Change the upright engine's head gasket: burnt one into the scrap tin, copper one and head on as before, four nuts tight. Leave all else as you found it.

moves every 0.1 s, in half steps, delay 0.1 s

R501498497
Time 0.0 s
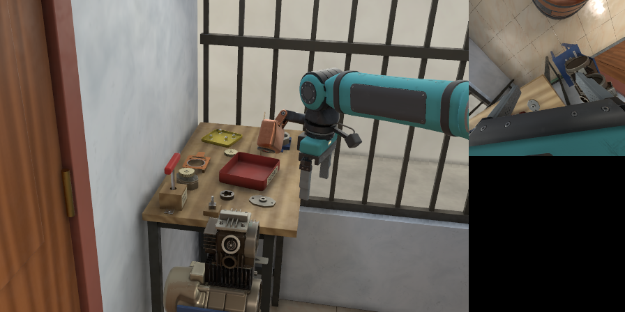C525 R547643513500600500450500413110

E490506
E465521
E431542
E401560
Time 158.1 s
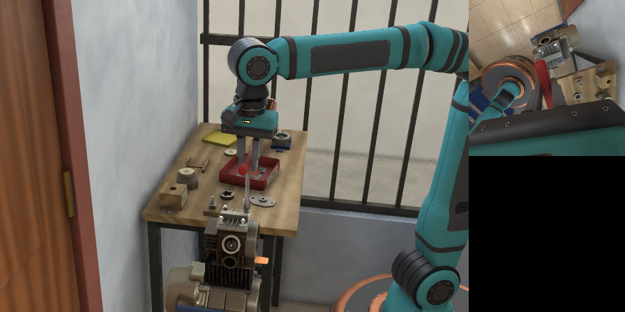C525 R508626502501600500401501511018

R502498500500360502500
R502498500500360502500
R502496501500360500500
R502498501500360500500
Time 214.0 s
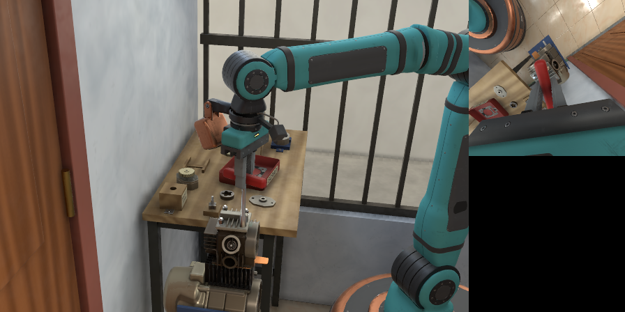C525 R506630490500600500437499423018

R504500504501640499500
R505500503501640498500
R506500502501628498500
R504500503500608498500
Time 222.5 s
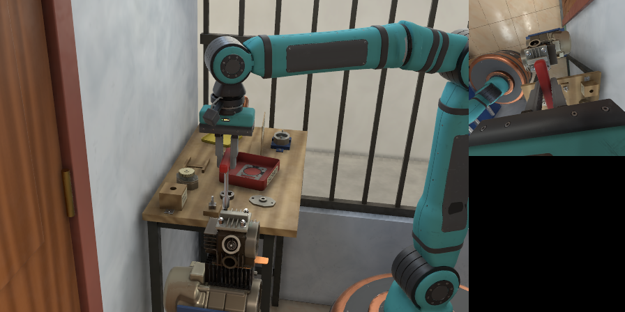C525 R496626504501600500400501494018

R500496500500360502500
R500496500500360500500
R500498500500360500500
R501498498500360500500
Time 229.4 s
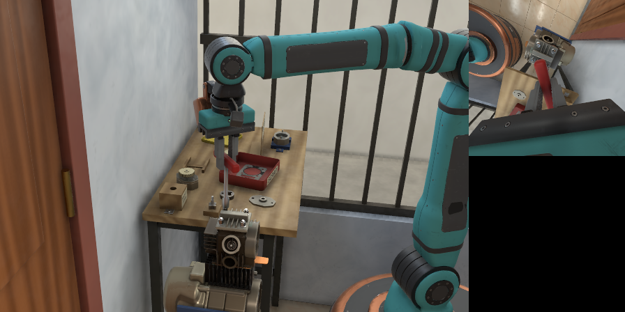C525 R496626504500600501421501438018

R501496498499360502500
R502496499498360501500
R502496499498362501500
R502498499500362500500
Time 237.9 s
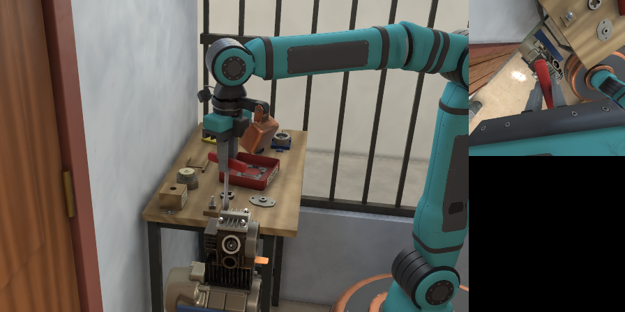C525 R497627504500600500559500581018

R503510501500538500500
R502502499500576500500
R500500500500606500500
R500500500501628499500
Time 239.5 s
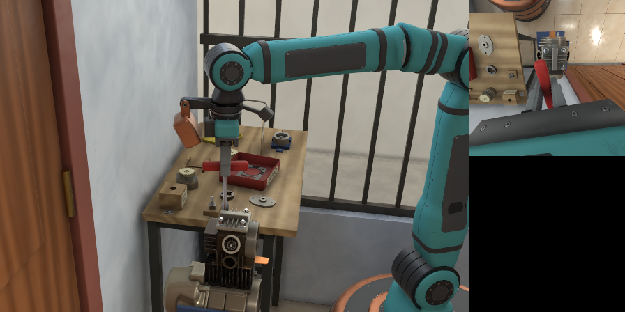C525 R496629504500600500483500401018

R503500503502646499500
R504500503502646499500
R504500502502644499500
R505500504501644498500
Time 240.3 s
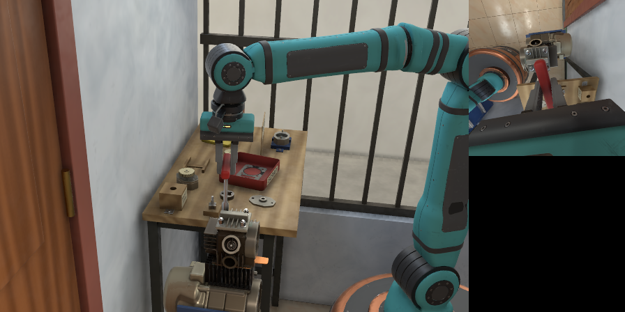C525 R496630504500600501402500522018

R503500503500544500500
R503500503
hold
hold
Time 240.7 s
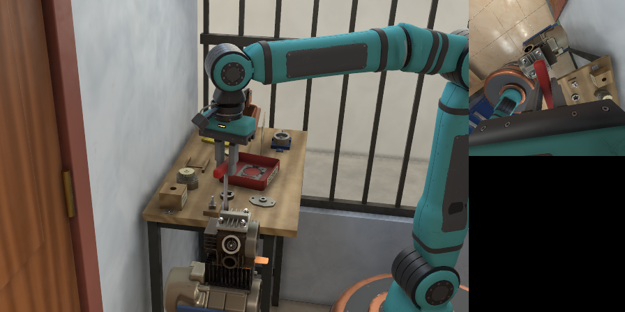C525 R496630504500600501410500544018

R504500503498502501500
R504498503498490501500
R503494501498478501500
R503484501500478500500
R503474501500480500500
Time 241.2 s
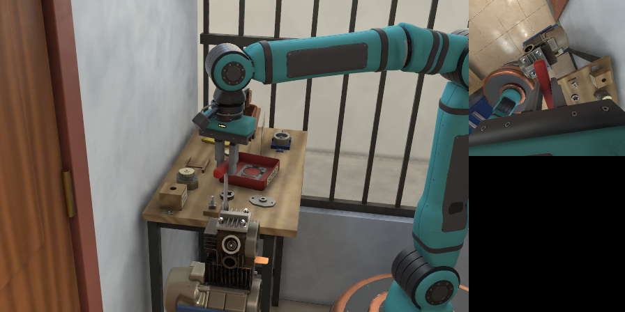C525 R497630504500600500409500541018

R502474499500468500500
R501484502500444500500
R501492502500410500500
R500498502500382500500
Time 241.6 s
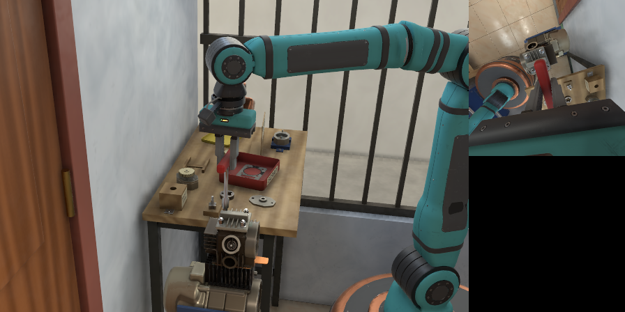C525 R497626504500600500401500517018

R502498500500364500500
R502498500500358500500
R502498499499356502500
R502498501499356502500
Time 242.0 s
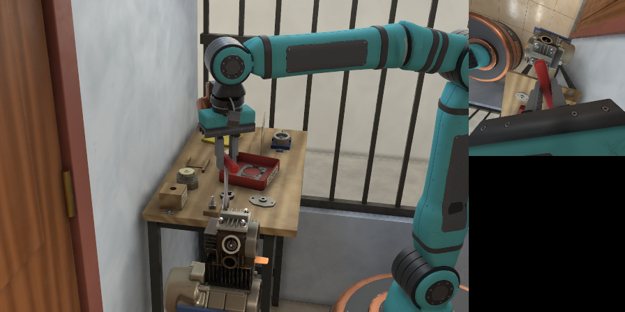C525 R496626504501600500417501444018

R503496500499356502500
R503496500500356500500
R502498499500356500500
R502498500500356500500
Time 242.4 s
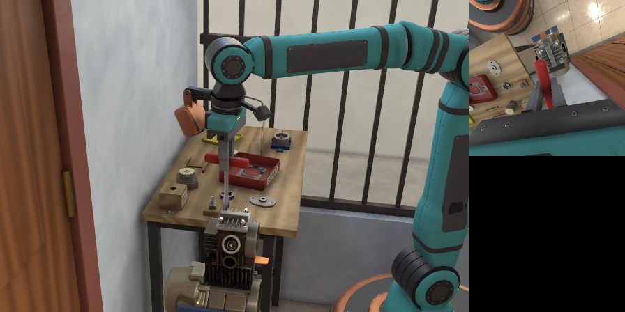C525 R496626504500600500475500403018

R502498500500356500500
R502498500500356500500
R502498501500356500500
R502498501500356500500
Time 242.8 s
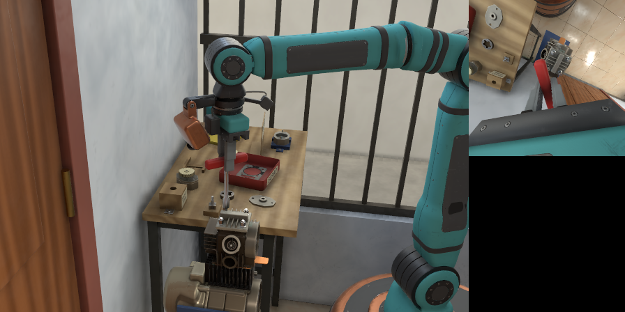C525 R496627504500600500564500423018

R503498503500354500500
R503498501500354500500
R503498501499356498500
R502498502500360498500
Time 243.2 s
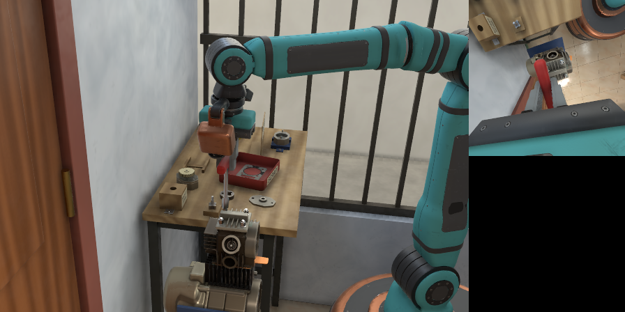C525 R496627504499600500599501485018

R502498502500384498500
R504498501500412500500
R502506501500448500500
R503516499500478500500
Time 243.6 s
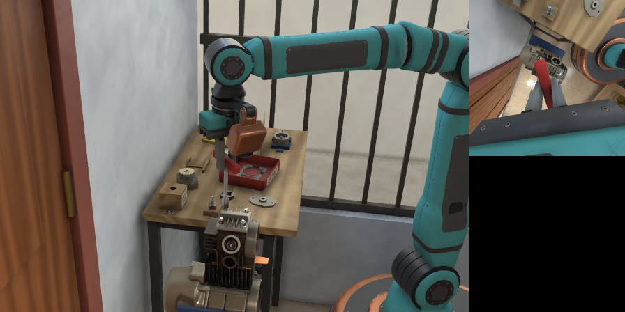C525 R497627504500600500582500557018

R502516501500512500500
R502512501503540500500
R502500501502564501500
R502498501502580501500
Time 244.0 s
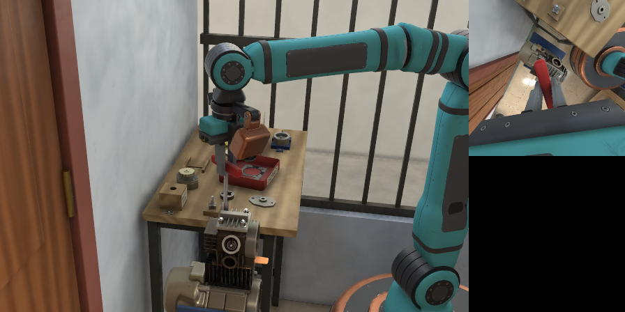C525 R496629504500600500583500555018

R503498504500592500500
R503498503500596500500
R501498502500598500500
R502498502500598500500
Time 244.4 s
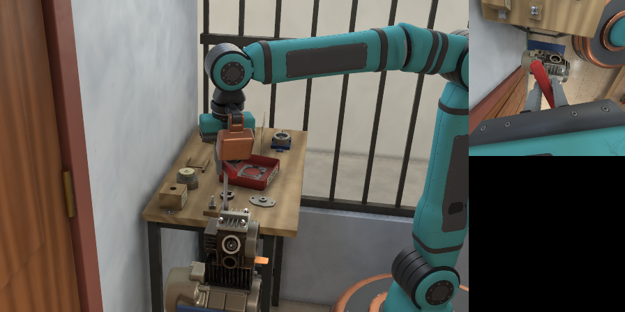C525 R496629504500600500599500514022

R502498502500598500500
R502498502500598500500
R502498501500598500500
R503498501500600500500
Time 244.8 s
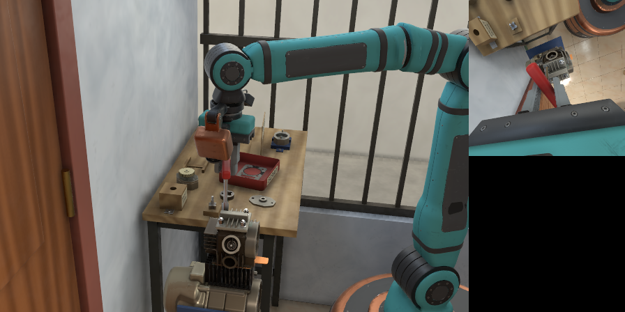C525 R496629504500600500593500463026

R503498501500600500500
R501498502501598502500
R501498501501582501500
R502498501500566500500
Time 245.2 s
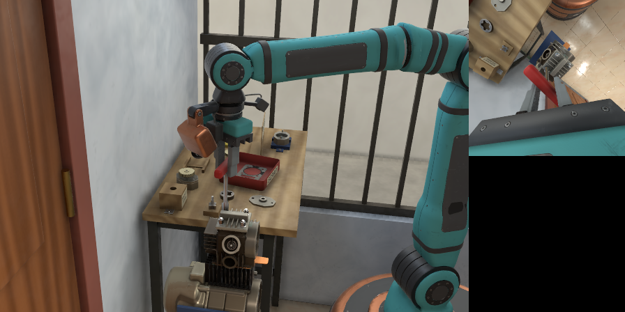C525 R496629504500600500563500422030

R502498501500544500500
hold
hold
hold
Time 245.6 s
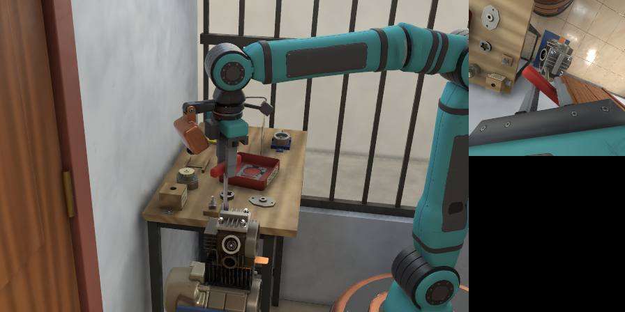C525 R496629504500600500543500410032

hold
R502498501500534500500
R502498501500558500500
R501498503500582500500
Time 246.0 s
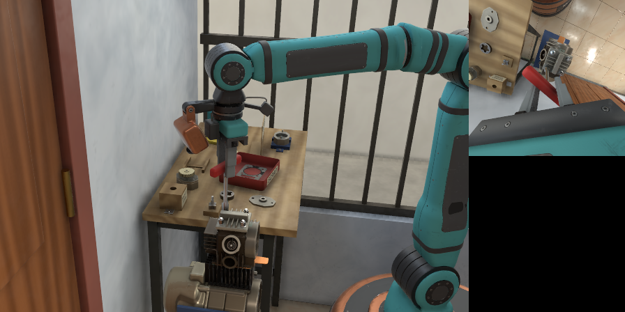C525 R496629504500600500534500406032

R501498503500596500500
R501498502500606500500
R502498502500610500500
R502498502500612500500
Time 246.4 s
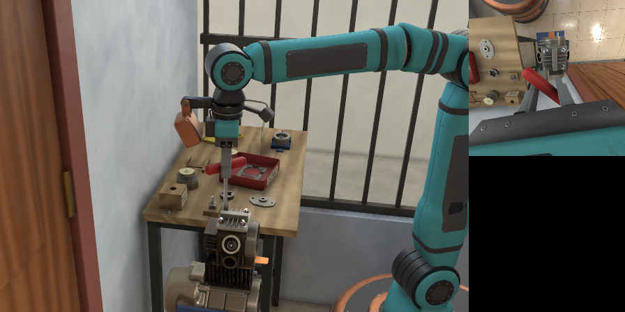C525 R496629504500600500492500400034

R500498502500608500500
R501498502500594500500
R502498504500576500500
R502498503500552500500
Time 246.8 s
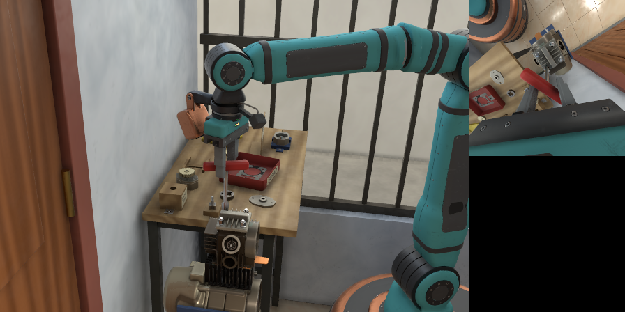C525 R496629504500600500446500416038

hold
hold
hold
hold
R502498503500538500500
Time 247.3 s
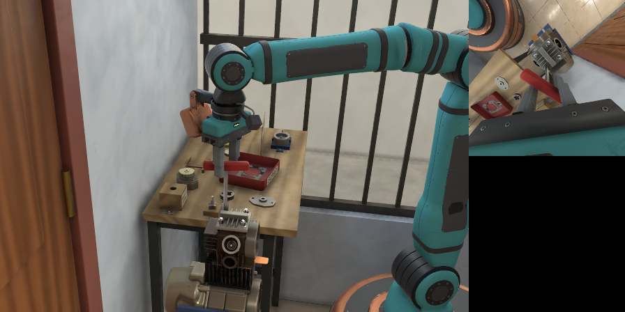C525 R496629504500600500438500422038

R502498503500558500500
R503498503500580500500
R501498504500592500500
R502498504500600500500
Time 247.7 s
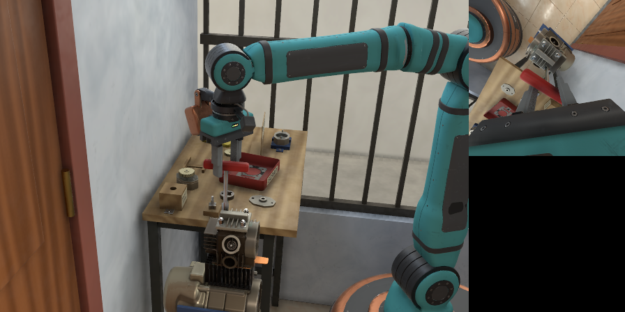C525 R496629504500600500422500437039

R502498504500602500500
R503498504500604500500
R503498503500602500500
R503498505500590500500
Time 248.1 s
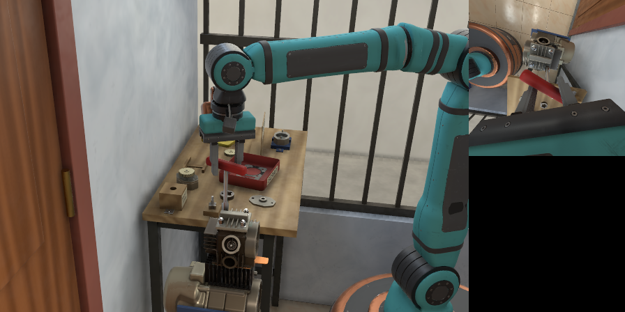C525 R496629504500600500401500484042

R501498504500574500500
R502498504500554500500
hold
hold
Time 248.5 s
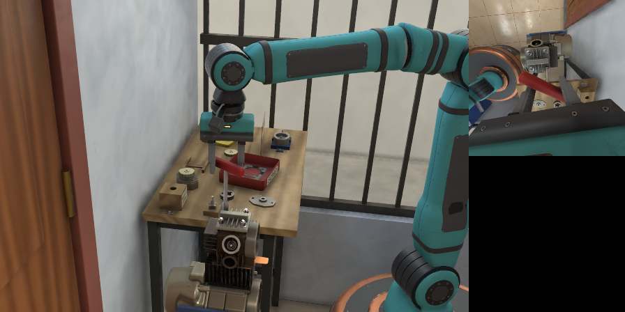C525 R496629504500600500400500503048

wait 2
R502500504500514500500
R502500504500494500500
R502500504500466500500
R502500504500436500500
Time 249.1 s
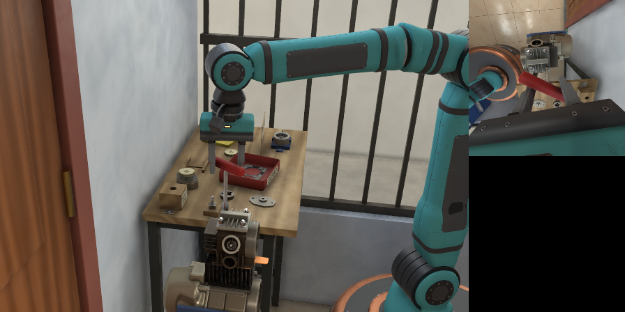C525 R496629504500600500400500500047

R504500504500416498500
R504500503500410500500
R503500503500406500500
R504498502500410500500
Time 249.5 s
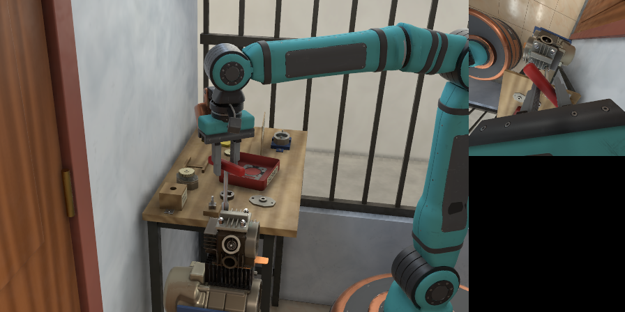C525 R496630504500600500412500453026

R503498502501428498500
R504496501500454500500
R504480502500476500500
R506464500500486500500
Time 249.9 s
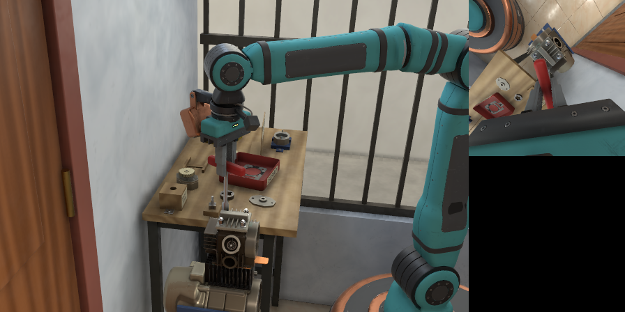C525 R496630504500600500437500422018

R508460497500472500500
R510470490502446499500
R514482482500408500500
R519490473500378500500
